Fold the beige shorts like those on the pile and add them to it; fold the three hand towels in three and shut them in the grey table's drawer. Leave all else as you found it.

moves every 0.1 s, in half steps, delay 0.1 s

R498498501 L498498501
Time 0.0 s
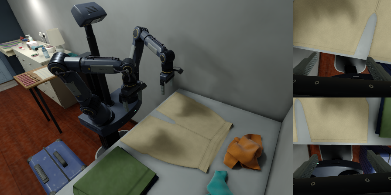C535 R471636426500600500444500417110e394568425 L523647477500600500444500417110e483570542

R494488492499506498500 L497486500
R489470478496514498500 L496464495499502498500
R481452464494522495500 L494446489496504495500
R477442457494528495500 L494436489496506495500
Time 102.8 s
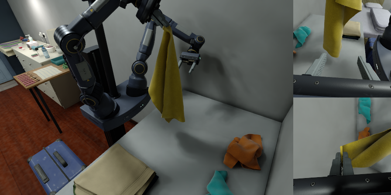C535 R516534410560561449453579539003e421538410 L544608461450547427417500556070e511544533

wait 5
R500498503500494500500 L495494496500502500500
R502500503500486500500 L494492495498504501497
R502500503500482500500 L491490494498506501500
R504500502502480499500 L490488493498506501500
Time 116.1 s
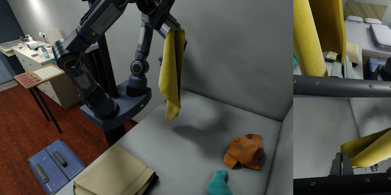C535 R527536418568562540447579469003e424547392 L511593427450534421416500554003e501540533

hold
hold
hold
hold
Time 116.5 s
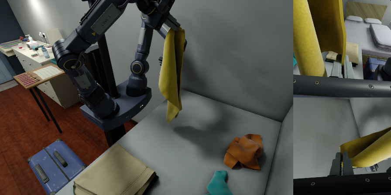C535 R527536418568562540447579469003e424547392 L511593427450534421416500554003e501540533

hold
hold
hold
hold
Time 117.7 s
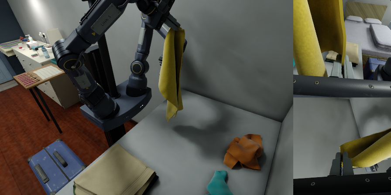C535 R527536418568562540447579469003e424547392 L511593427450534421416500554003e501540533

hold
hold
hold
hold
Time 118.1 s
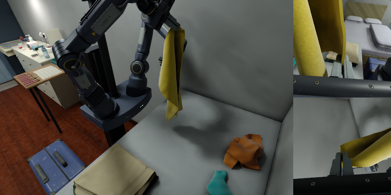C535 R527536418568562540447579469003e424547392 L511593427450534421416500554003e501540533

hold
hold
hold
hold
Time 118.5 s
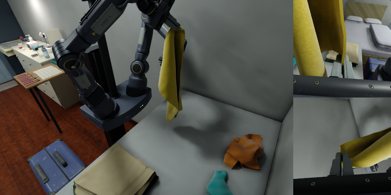C535 R527536418568562540447579469003e424547392 L511593427450534421416500554003e501540533

hold
hold
hold
hold
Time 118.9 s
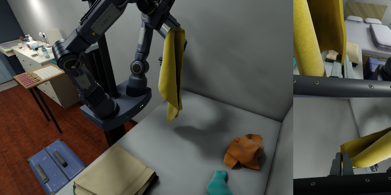C535 R527536418568562540447579469003e424547392 L511593427450534421416500554003e501540533

hold
hold
hold
hold
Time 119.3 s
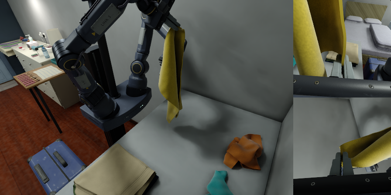C535 R527536418568562540447579469003e424547392 L511593427450534421416500554003e501540533

hold
hold
hold
hold
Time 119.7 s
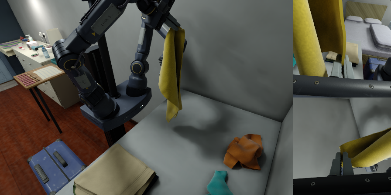C535 R527536418568562540447579469003e424547392 L511593427450534421416500554003e501540533

hold
hold
hold
hold
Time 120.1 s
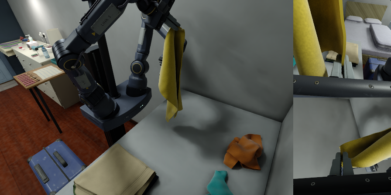C535 R527536418568562540447579469003e424547392 L511593427450534421416500554003e501540533

hold
hold
R492502499498508501500 L510496513504498495500
R488504497500514503500 L522492526508496487500
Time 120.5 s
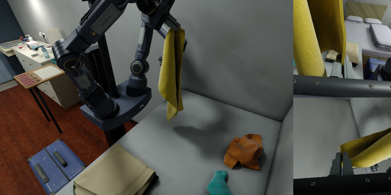C535 R527537417569562538446578470003e423546392 L512593427451536421415501553003e500540533

R483504498501518504500 L525488533510496483500
R484506495501520504500 L528488534511496482500
R484508492499522506500 L531488534513496480500
R481508492500524507500 L535484536513494478500
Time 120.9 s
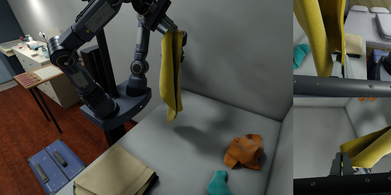C535 R524538416571564528439577479003e417544396 L518590435459548423414508551003e493539536

R480508493500526507500 L534482535512494476500
R480510493500526507500 L534478535513494475500
R480510493500528507500 L533476533515494474500
R480510493500528507500 L531474531515494474500
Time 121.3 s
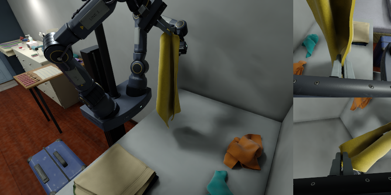C535 R521540414572568516433574490003e413542399 L525587441470560426414517549003e487538538

R477512490500530507500 L532470529515494471500
R476512491500530507500 L531466527515494471500
R474514492500530507500 L531462524515494471500
R474514492502532509500 L531458524515494471500
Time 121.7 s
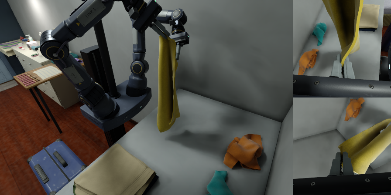C535 R516544412570572499429570507003e407540404 L533579447489574434417530548003e482539539

R476514491502532509500 L528456521515494471500
R480514493499530508500 L526458518515492471500e486500495
R482516493499530508500 L521458514515494471500
R482516496500530507500 L517458510514494472500
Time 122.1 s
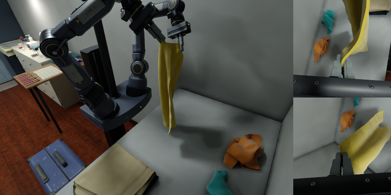C535 R512546410564575485428566522003e407540406 L538571451506581442422540548003e480539539

R484514495500528507500 L513460508513494475500
R485514496500526507500 L512462506513494475500
R486514498500524507500 L511464504513494475500
R486512498500524507500 L509464506512496476500
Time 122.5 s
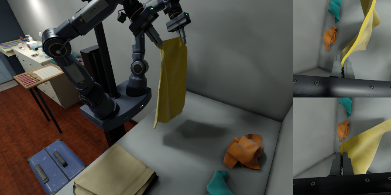C535 R509550409555579473431561539003e410540406 L542562453526584453429550550003e481538538

R489512498502524506500 L508464504512496479500
R490512500501522504500 L505468504512496479500
R492510499501520504500 L505472504510496480500
R490508500499516506500 L504474502508496484500
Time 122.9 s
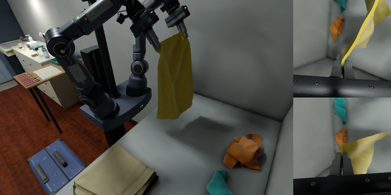C535 R507553409547581465436558550003e413539406 L544556453540583461436556552003e483538538

R494506502500510503500 L501484502506498491500
hold
hold
hold
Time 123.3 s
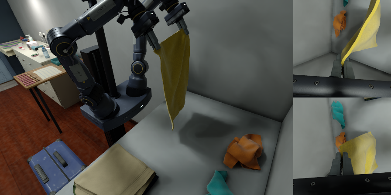C535 R507554409544582463438558553003e414539407 L544554453544582463437557553003e485538537

hold
R497498500
hold
hold
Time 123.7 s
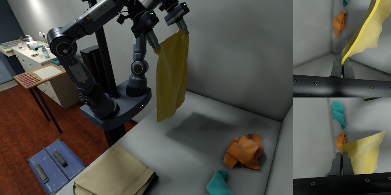C535 R507554409544582463437558553003e414539407 L544554453544582463437557553003e485538537

hold
hold
hold
hold
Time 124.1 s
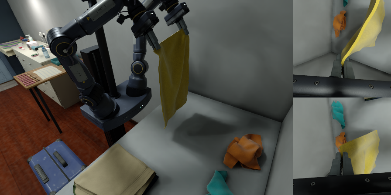C535 R506554409544582463437558553003e414539407 L544554453544582463437557553003e485538537

hold
hold
hold
hold
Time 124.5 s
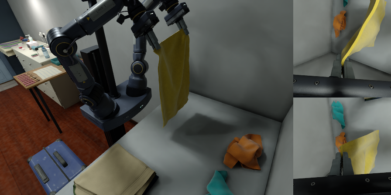C535 R506554409544582463437558553003e414539407 L544554453544582463437557553003e485538537

hold
hold
hold
hold
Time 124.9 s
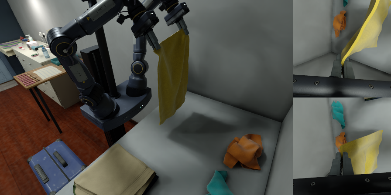C535 R506554409544582463437558553003e414539407 L544554453544582463437557553003e485538537

hold
hold
hold
hold
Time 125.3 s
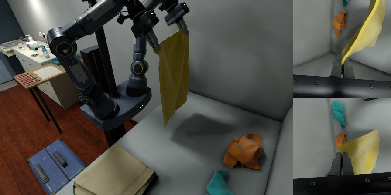C535 R506554409544582463437558553003e414539407 L544554453544582463437557553003e485538537

hold
hold
hold
hold
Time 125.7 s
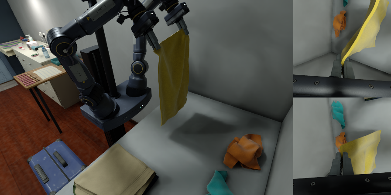C535 R506554409544582463437558553003e414539407 L544554453544582463437557553003e485538537

hold
hold
hold
hold
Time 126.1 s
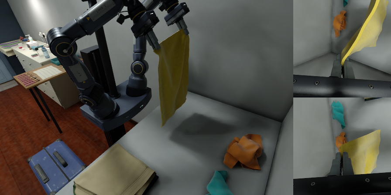C535 R506554409544582463437558553003e414539407 L544554453544582463437557553003e485538537

hold
hold
hold
hold
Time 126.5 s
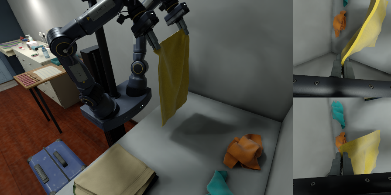C535 R506554409544582463437558553003e414539407 L544554453544582463437557553003e485538537

hold
hold
hold
R482500503501500502500 L482498503500500500500
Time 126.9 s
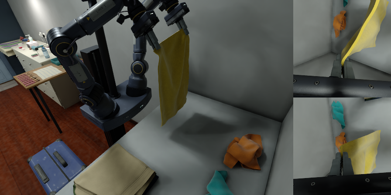C535 R506554409544582463437558553003e414539407 L544554453544582463437557553003e485538537

R465500504504500505500 L468500504502500503500
R455500504504500505500 L458498507504500505500
R452500503505500504500 L455498507504500505500
R451500505506500505500 L453500508505502504500
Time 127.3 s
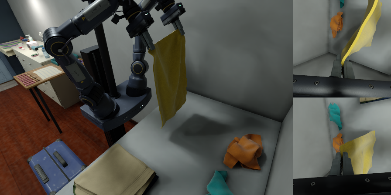C535 R499554409542584465436554554003e408539408 L537554454541584465435554554003e482538538

R449500506506500508500 L452502509506502505500
R448500507506500508500 L450502510505500506500
R448502507505500506500 L450502510506500508500e481498502
R443502508506500508500 L447500513506500508500e483500500
